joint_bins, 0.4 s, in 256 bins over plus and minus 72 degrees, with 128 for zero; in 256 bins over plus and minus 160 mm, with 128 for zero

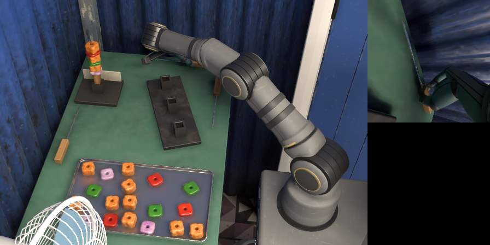R joints 33 52 -7 56 -44 74 54, 401 -423 795, -53 -1 -85, 2 -100 0, 4, tips 13 27 104, 13 51 105, 5 37 55. Torso joints 369. Base. Camera 260 753 1814, 10 -67 -74, -99 -14 0

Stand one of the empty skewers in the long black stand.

133 107 131 140 134 119 125 0 128 128 128 128 128 128 128 128 127 128 128 128 128
